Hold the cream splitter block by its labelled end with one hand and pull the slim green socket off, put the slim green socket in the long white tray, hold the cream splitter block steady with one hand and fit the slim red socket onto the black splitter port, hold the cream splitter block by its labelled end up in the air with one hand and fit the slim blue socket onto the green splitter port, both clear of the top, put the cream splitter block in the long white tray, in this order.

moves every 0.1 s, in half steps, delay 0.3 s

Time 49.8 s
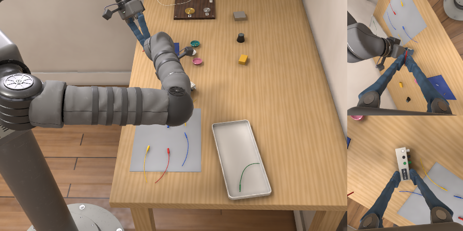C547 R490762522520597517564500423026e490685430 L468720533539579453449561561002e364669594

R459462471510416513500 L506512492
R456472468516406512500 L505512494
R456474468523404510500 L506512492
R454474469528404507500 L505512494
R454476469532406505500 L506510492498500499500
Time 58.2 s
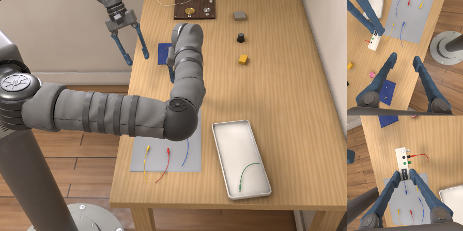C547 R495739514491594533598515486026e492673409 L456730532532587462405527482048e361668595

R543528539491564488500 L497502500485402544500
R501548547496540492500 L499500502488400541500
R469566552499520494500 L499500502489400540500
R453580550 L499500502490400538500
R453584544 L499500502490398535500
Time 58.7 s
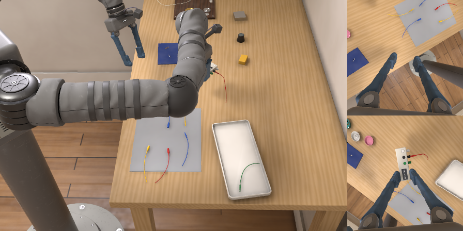C547 R513741521514597520571504429026e493671425 L453732533524592470439490421048e365667594

R461582533 L499500502491396534500
R471574523 L499500502494396533500
R484558513 L499502502496396530500
R491542505 L499500502498396529500
R496528502 L499502502499396527500
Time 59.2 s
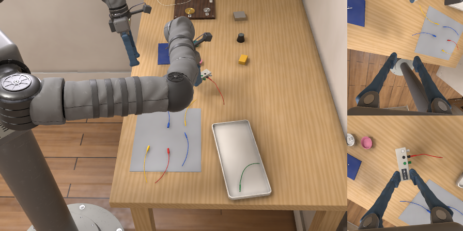C547 R505757531518597517564502423026e490680437 L453732534517596478514476404048e370665591

R499518502 L499500502500394526500
L498502499503394525500
L497500500505394522500
L499500502505398519500
L500500503508404516500
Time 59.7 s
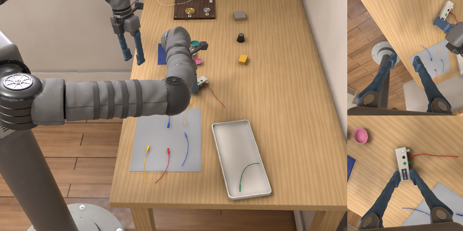C547 R503766533518597518564502423026e488685439 L453732534510599487582485444048e376665587

L499500502506424512500
R500500500500500500513 L500500500505446509500
L500500500502470504500
hold
hold
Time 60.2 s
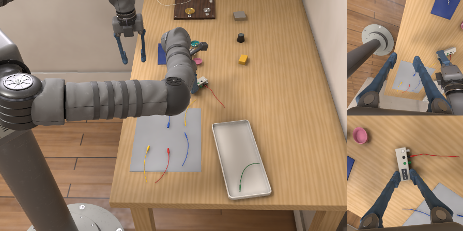C547 R503767533518597518564502423026e488686439 L453732535503600495600498509048e381665583

hold
hold
hold
hold
R500490500 L505504497
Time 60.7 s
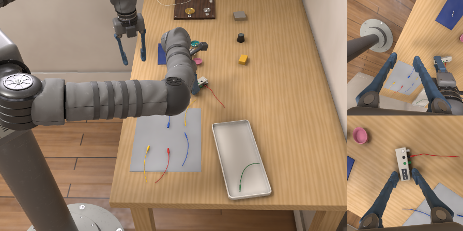C547 R503767533518597518564502423039e488686439 L453732534501600496596500527048e382666582

R500478497 L512508491
R501458493502502501500 L525516481
R500448480506502505461 L537522473
R499450453517506511500 L546528467
R495464425528510517500 L550530466
R492476400535514523500 L550530466
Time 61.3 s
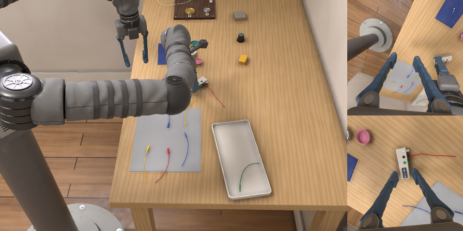C547 R503762532518597518564503423039e489684438 L455734533501600496596500527048e383666581

R492484387540516527500 L551530464
R491488379542514531500 L551530464
R494488375542514533500 L551532464
R494488375543514536500 L551532464
R494488375542514538500 L550530466501500498500
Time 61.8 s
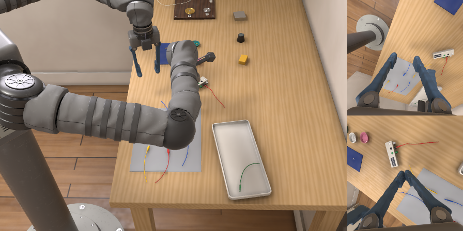C547 R501755514507592538555529421000e491685411 L466740525500600496596501527048e393670572

R492488374540512539500 L551530464
R492486377539510538500 L551530464
R495490384536510538500 L548534464
R496496398533508536500 L546536465
R496512431526506528500 L540544463
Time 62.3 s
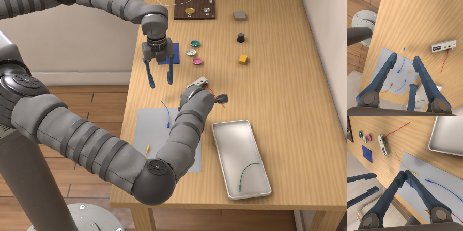C547 R499753487489576564535563431000e478683373 L477747517501600496596500527048e402674559

R495528468519504518500 L531550461
R492534497510502510500 L519546466
R493530509 L511534476
R494518511 L504518488
R498510506 L501508496
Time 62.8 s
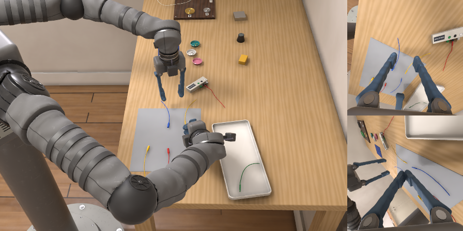C547 R498755471479558578516581444000e469677359 L486756509500600496596501527048e408679544

R499504502500500500500
hold
hold
R499508502
R496516502
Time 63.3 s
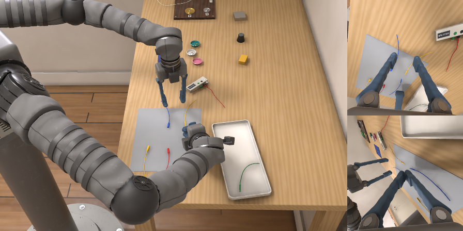C547 R497758472478557579515582445000e470680360 L486759507501600497596500527048e409681541

R492528504
R490536503
R493534502
R497526500
R499518502
R499512502
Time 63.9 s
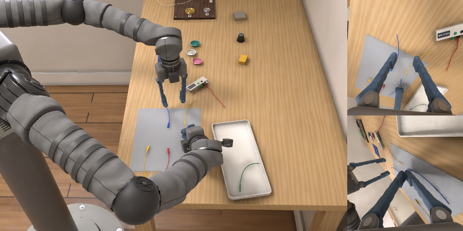C547 R496761472478557579515582445000e470682361 L486759507501600497596500527048e409681541

hold
hold
hold
hold
hold
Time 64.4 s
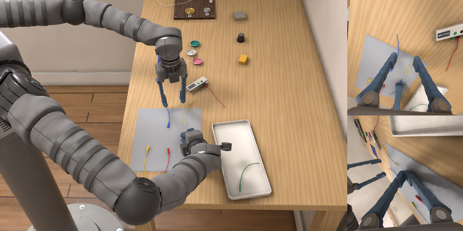C547 R496766473478557579515582445000e471685362 L486759507501600497596500527048e409681541

hold
hold
hold
R500502503
R498502506
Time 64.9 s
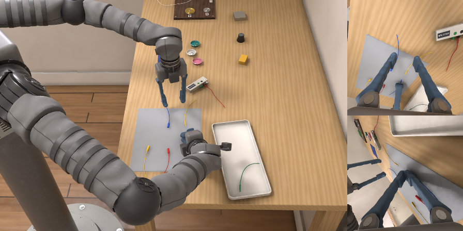C547 R496766473478557579515582445000e471685362 L486759507501600497596500527048e409681541

R496502512
R495502516e507500508
R495502516
R495502516
R494502518
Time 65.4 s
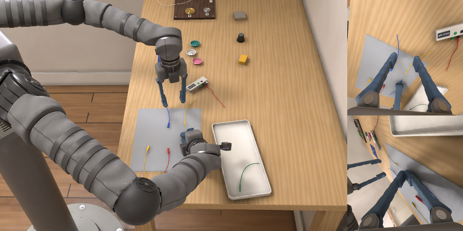C547 R496766473478558579515582445000e471685362 L486759507501600497596500527048e409681541

R492504517 L501500498
R491506518
R500500500500500500500 L500500500
R501504496
hold
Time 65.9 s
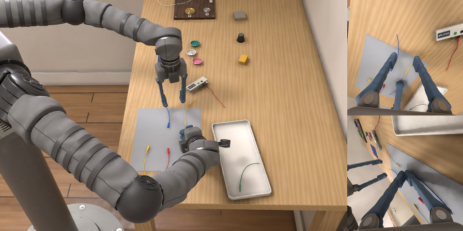C547 R495766476479558579515582444000e472685363 L486759507501600497596500527048e409681541

L500500500
hold
hold
hold
hold
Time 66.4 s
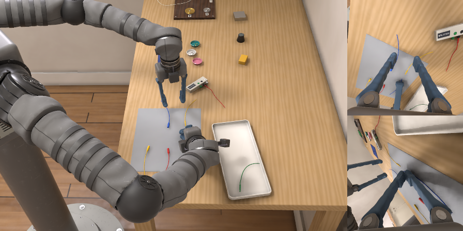C547 R495766476479558579516582445000e472685363 L486759507501600497596500527048e409681541

L501500498500500500460
R498500499 L503502492496500499460
R501496496 L506502479488500499460
R503486487 L512504459477502494500
R507478475 L520504439465502490463
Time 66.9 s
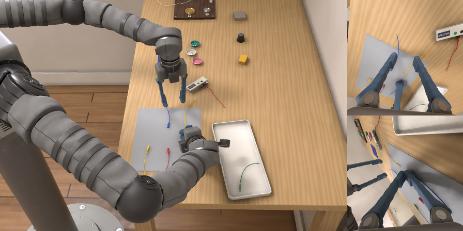C547 R495766476479558579516582445000e472685363 L486759507501600497596500527048e409681541

R512474459 L524506425456502488500
R515476448502498501500 L527508417451502487500
R514482450 L528508413450502486500
R511488463 L528506410450502486500
R506494479500500500500 L527504414451502487500
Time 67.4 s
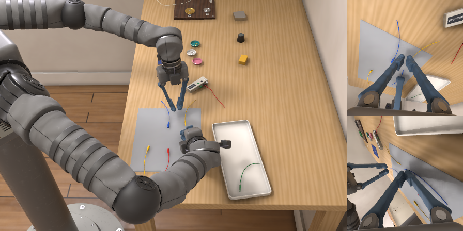C547 R496763473479558579515582444000e471682361 L489760499504598482597500526005e408686541

L525504420454502487500
L520504439465500490500
L515504458475500493500
L507500478487500494500
hold
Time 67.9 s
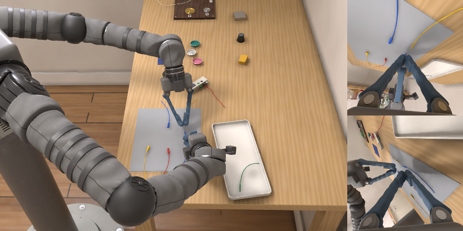C547 R498760465478557579515582445000e469678358 L495761479512583445597501523000e406697535

hold
L500500500
hold
hold
hold
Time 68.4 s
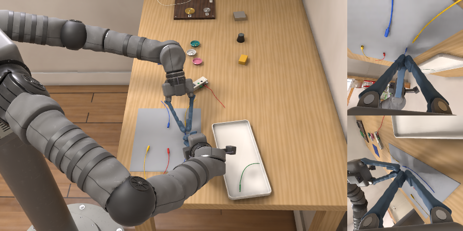C547 R498760465478557579516582445000e469678358 L497762474515576436597500523000e406701532

hold
hold
hold
hold
hold
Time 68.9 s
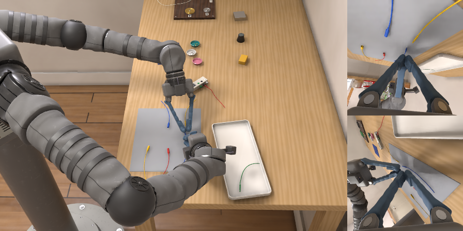C547 R498760465478557579516582445000e469678358 L497762474515576436597500523000e406701532

hold
L501508496
L501516493
L500522490
L501522493
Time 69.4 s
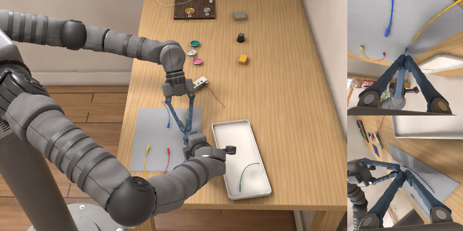C547 R498760465478557579516582445000e469678358 L497762474515576436597500523000e406701532

L502518494
L501514498
hold
hold
hold
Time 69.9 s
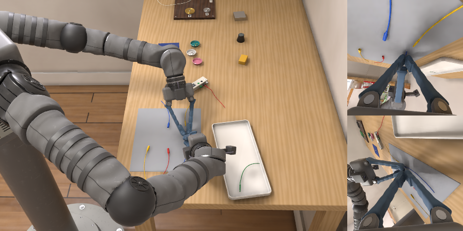C547 R498760465478557579516582445000e469678358 L497766472515576436597500523000e406702529

hold
hold
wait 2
L500502503
L498502506
L494502513
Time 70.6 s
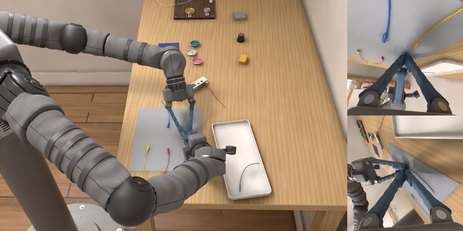C547 R498760465478557579516582445000e469678358 L497766472515576436597500523000e406702529

L491502521
L487502526
R496500505 L487502526
R486500527 L486502527
R476500553 L487502526499500502500
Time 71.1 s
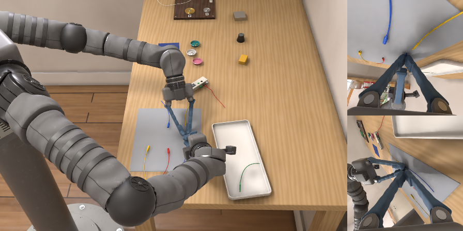C547 R498760465478557579516582445000e469678358 L496766474516576436597499523000e405702531

R479500550 L491502518
R488500529
hold
hold
hold
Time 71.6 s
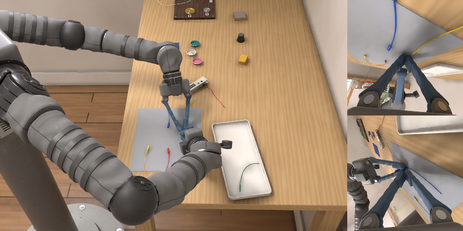C547 R495760471478557579516582445000e470680360 L494767479515575436597500523000e403704537

R503490490 L501494498
R506482479 L502490494
R507478475 L506488482
R505480478 L512492469
R503488487 L517496460
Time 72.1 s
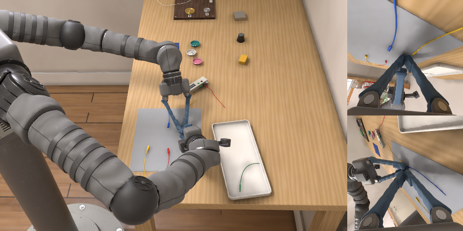C547 R495760472478557579515582445000e470680360 L494767479515575436597500523000e403704537

L517498460
L511502473
L506506487
L501508496
L500510500
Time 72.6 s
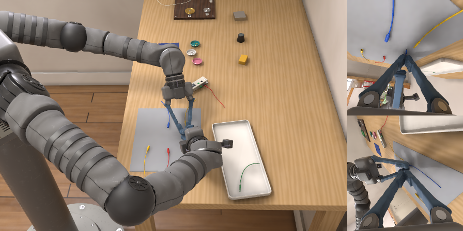C547 R496756468478557579515582445000e468676357 L496765473515575436597500523000e405702532

L500508500
R499500502 L499506502
R497500508 L497502508
R496498515 L493502515
R493498522 L491500524
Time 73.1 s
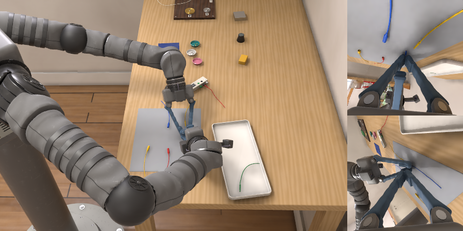C547 R496756468478557579516582445000e468676357 L497767472515575436597500523000e406702529

R492498527 L491502528
R492500529 L489502530
R492500529 L488502531
R492500529 L490502533
R491500528 L490502533
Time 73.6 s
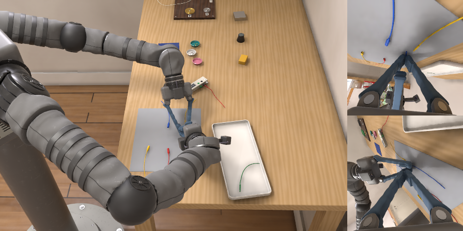C547 R494756471478557579516582445000e469678358 L495766475515575436597500523000e405703532

R489500530 L491502531
R491500531 L492502532
R491500531 L492500529
R492500529 L491500531
R491500528 L491500531
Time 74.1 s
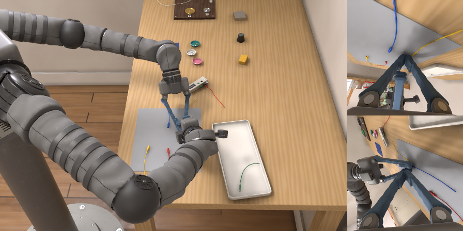C547 R493756478478557579515582445000e471680361 L493767482515576436597500523000e402704539

R489500530 L491500531
R492500529 L491500531
R491500531 L491500531
R491500531 L492500529
R489500530 L492500529
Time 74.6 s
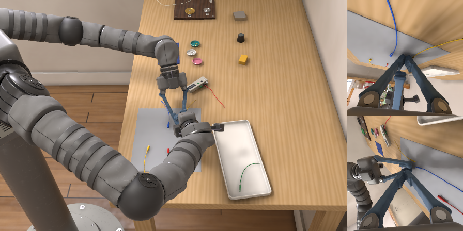C547 R491756484478557579516582445000e473683364 L491767488515576436597500523000e400704544

R491500528 L492500529
R492500527 L493500528
R495500519 L495500519
L497500510
L498496503
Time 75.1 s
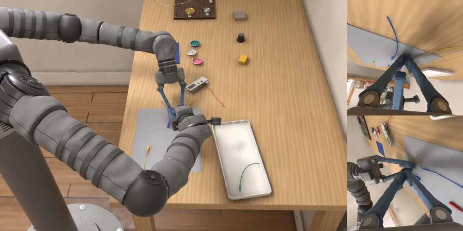C547 R489756491478557579516582445000e474686367 L489767495515575436597500523000e398704548

L499490502503500500540
L498484506510498503540
L497482513523498506540e511474506
R499500502 L495482519540498511540
R499502504 L493484525552498515517
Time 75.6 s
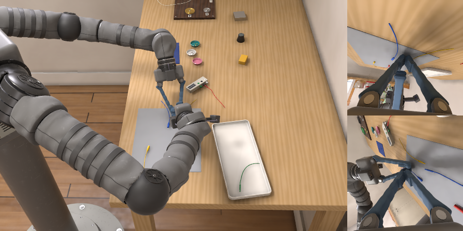C547 R488756492478557579516582445000e475687369 L489766497515576437597500523000e397704550

R499506512 L492486529559498516500
R501508518 L491486534560496517500
R500510526500498500500 L491486534559496516500
R500512526 L491484531554496515500
R500510523 L494488523543498511500
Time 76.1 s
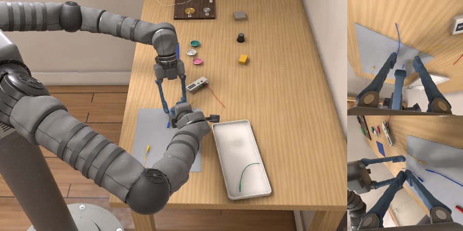C547 R488757494478557579515582445000e475687369 L487762502509593464597501525048e402695550

R499508517 L496492515526498505500
R500504510 L499496507513500503500
hold
L500500500
hold
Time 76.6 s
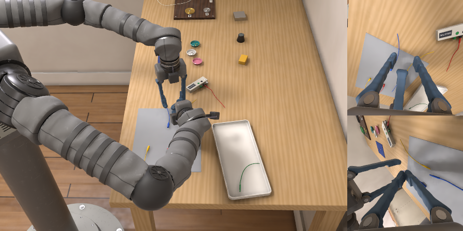C547 R488759498477557579516582445000e477690374 L486760507502600496596500528048e409682542

hold
hold
R505502481 L505500481502500494465
R512504459 L512502459506500487500
R521508428 L523502429510500477500
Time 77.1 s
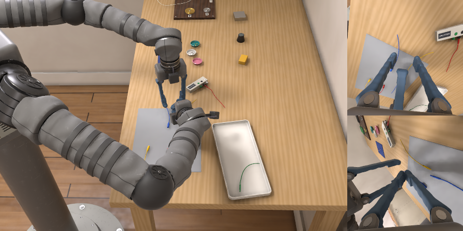C547 R488759499477557579516582445000e477691374 L486760507501600497596500527048e409682541

R526510411 L528504410512498471500
R526516416 L528512410512498471500
R521522435 L522520423510500477500
R511528463 L516526451507500485500
R505530484 L509528472
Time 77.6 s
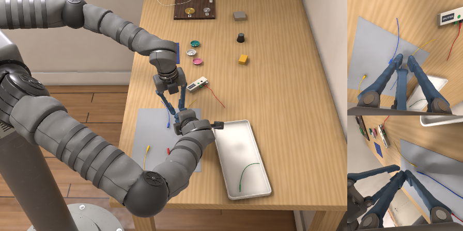C547 R492760487478557579516582445000e474688368 L490760495514599503595486528013e410683537

R501528496500498500500 L504524488
R500526500 L502520497
R500520500 L500516500
R500518500 L499512502
hold
